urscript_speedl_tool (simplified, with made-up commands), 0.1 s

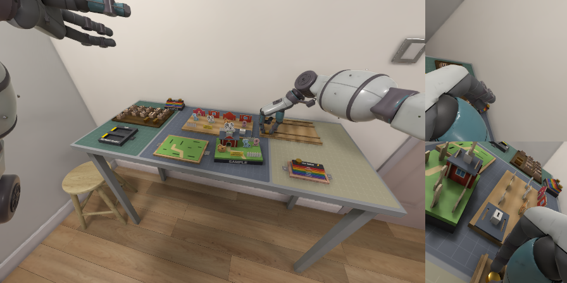R 268 426 637, 0 100 -1, -97 0 26, 5, tips 21 39 154, 24 75 155, 9 54 88. L -227 8 443, 72 21 66, 69 -33 -64, 119, tips 21 14 152, 30 -130 154, 6 -130 154. Base. Camera 454, 0 62 79, 100 0 0

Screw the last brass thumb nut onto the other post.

right: speedl(in_tool([0.000, -0.002, -0.047, 0.00, 0.00, 0.00]), a=5)
right: rq_move(255)
right: set_thumb([0.000, 0.000, 0.000])
right: set_index([0.003, 0.018, 0.001])
right: set_middle([0.000, 0.000, 0.000])
left: speedl(in_tool([0.000, 0.000, 0.000, 0.00, 0.00, 0.00]), a=5)
left: rq_move(0)
left: set_thumb([0.000, 0.000, 0.000])
left: set_index([0.000, 0.000, 0.000])
left: set_middle([0.000, 0.000, 0.000])
set_base([0.000, 0.000, 0.00])
